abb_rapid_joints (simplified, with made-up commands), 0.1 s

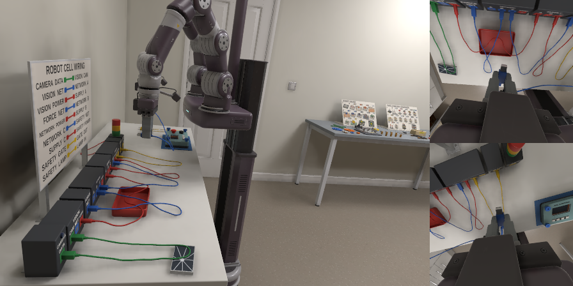R joints -24 1 35 111 0 32 36, 337 -64 1062, 1 0 -100, -21 -98 0, 15. L joints 33 17 15 119 0 30 -45, 332 364 1057, 0 -1 -100, -20 -98 1, 15. Torso joints 808. Base. Camera 359 1268 1322, -27 -92 -29, -96 25 12
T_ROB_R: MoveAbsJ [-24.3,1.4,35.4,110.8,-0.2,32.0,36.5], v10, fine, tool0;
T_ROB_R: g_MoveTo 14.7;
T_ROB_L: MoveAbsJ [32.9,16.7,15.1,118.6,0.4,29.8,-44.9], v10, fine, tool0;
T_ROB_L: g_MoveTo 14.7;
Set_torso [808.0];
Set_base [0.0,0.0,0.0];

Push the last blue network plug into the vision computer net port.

T_ROB_R: MoveAbsJ [-24.2,1.4,35.4,110.8,-0.2,32.0,36.4], v400, fine, tool0;
T_ROB_R: g_MoveTo 0.5;
T_ROB_L: MoveAbsJ [32.8,16.7,15.1,118.6,0.3,29.9,-44.8], v400, fine, tool0;
T_ROB_L: g_MoveTo 0.1;
Set_base [5.5,61.0,1.3];
